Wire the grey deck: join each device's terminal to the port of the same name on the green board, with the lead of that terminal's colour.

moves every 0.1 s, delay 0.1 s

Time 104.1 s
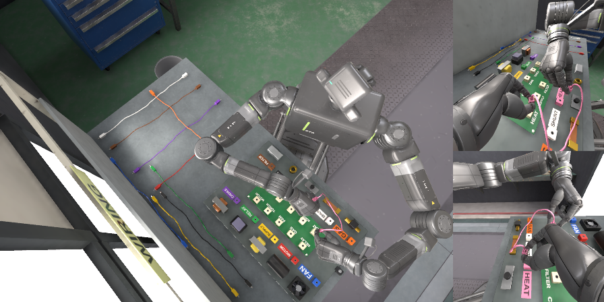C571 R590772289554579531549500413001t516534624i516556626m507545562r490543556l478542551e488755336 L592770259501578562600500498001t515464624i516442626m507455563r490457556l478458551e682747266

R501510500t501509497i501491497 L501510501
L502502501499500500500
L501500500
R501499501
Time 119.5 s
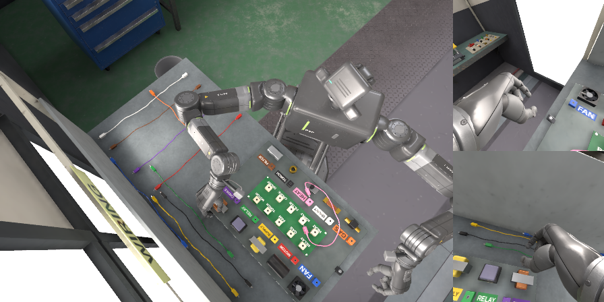C571 R495752275519594472418500443009t515530624i515565625m506543574r490540566l479539560e469730369 L625751220464593492478500597013t515473624i515434625m507457574r490460566l479462560e708729280

R563502490505494504500i500502501r499500500l500500501 Lt500500501i500501500r500500501
R563502491505494504500r500500501l500500501e522493449 Lt500496499i500504499m500500499r500500499l500500499
R563502491505494504500m500500501l501500500e527491449 Lt500499500i499499500m500500501r499500500l501500500
R561502490504495504500e531490451 Lt500495499i500504499m500499500r500500499l500500499
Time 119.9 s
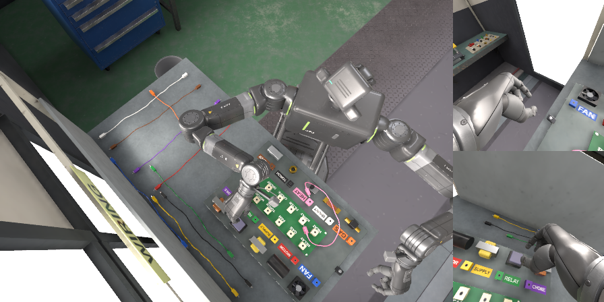C571 R520753270516597480423500437010t515530624i516565625m506544574r490540566l478539560e476728348 L625751220464593492478500597010t515472624i516436625m506457573r490460566l479461559e708730280

R558502491504495504500t500499500e533483457 Lt500503501i499496501m500500501r500500501l500500501
R551502492503495503500e530478467 Lt500497500i500502500r501500500
R536500495502497502500e521479480 L501500501t500503501i500497501m500500501r500500501
R520500498501498501500e511487491
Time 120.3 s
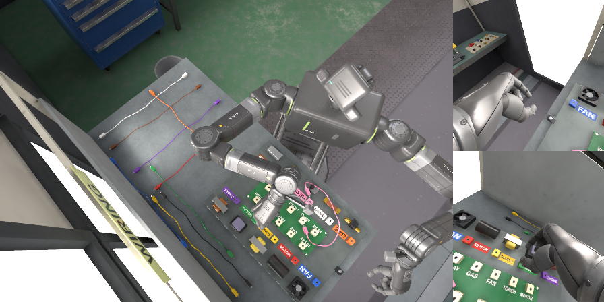C571 R543754266512598486427499431011t515529624i516565625m506544574r490540566l479539560e489720329 L625751220464593492478500597009t515470624i515436625m506457574r490460566l478461559e708729280

R508499500
Lt500501500i499499500
hold
hold
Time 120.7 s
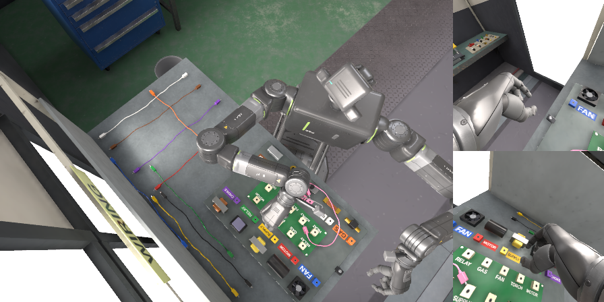C571 R548754266511599488429499430011t515528624i516565625m506544574r490540566l479539560e492717327 L625751220464593492478500597011t515472625i516435625m506456574r490460566l478461560e708730280

B500500499
B499504493
B497512482
B494522467
B492530454
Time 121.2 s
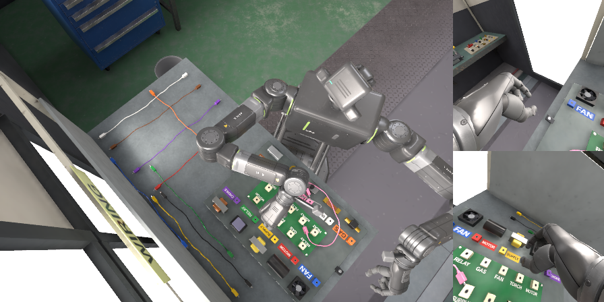C571 R546754267511599487427499432011t515528624i516565625m506544574r490540566l479539560e493717329 L623751219464593493480500598011t515472624i515435625m506456574r490460566l478461560e708730278

B491537443
B490543434
B489548426
B488551422
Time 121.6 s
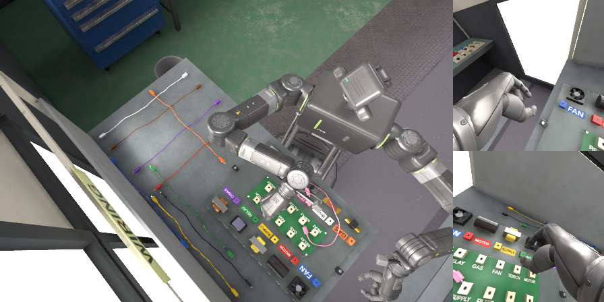C571 R546754274509599486418499443011t515528624i516565625m506544574r490540566l479539560e502716344 L614751215463593498495500600011t515472624i515435625m506456574r490460566l478461560e706730261

B488551422
R501499503500500500500 B489550423
R501501500 B490547426
B490544432
